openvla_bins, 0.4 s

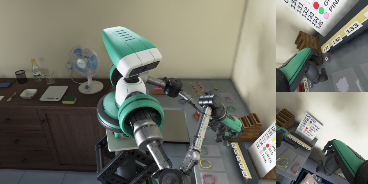R 385 192 999, 4 84 54, 100 1 -8, 17, tips 17 24 106, 17 69 108, 6 43 74, -10 40 66, -21 39 60. L 502 287 1366, -3 63 78, -98 12 -13, 17, tips 17 -25 106, 17 -69 108, 6 -43 74, -10 -40 67, -22 -39 60. Base. Camera 1022, -3 -85 -53

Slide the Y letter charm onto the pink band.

128 128 128 128 128 128 45 128 128 128 128 128 128 128 128 128 128 128 128 128 128 128 130 131 131 128 128 128 45 128 128 128 128 128 128 128 128 128 128 128 128 128 128 128 128 128 128
